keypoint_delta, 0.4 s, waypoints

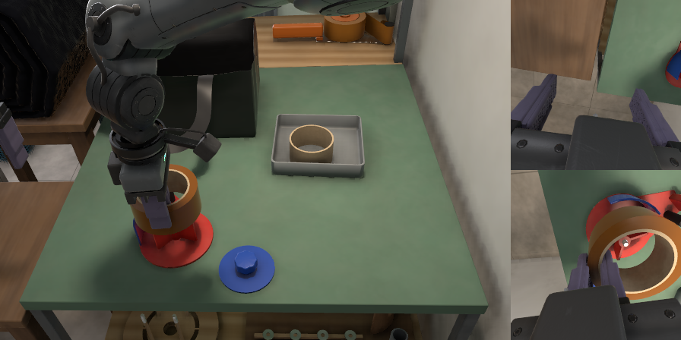R -166 507 457, 0 100 0, -6 0 100, 16. L -415 426 507, 0 100 0, 100 0 -4, 94. Camera 1397, -4 68 73, 100 6 0

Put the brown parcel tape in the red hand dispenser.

R502513499498500517500500486 L500500500
